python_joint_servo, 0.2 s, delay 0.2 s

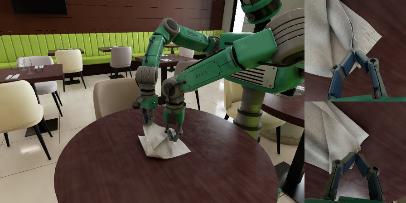R joints 111 2 45 73 -52 -59 31, 582 -66 825, 0 0 -100, 34 -94 0, 3. L joints 109 8 52 85 -64 -59 -70, 530 65 808, -1 0 -100, -73 68 1, 3. Torso joints 238. Base. Camera 857 576 1219, -39 -84 -38, -91 42 -1
right.servo_j([1.939, 0.040, 0.787, 1.268, -0.904, -1.028, 0.540])
right.gripper.move(0.003)
left.servo_j([1.909, 0.138, 0.899, 1.486, -1.112, -1.026, -1.224])
left.gripper.move(0.003)
torso.move(0.238)
base.move(0.000, 0.000, 0.000)

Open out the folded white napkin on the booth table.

right.servo_j([1.948, 0.052, 0.784, 1.288, -0.906, -1.025, 0.542])
right.gripper.move(0.000)
left.servo_j([1.805, 0.082, 0.922, 1.238, -1.095, -1.088, -1.366])
left.gripper.move(0.001)
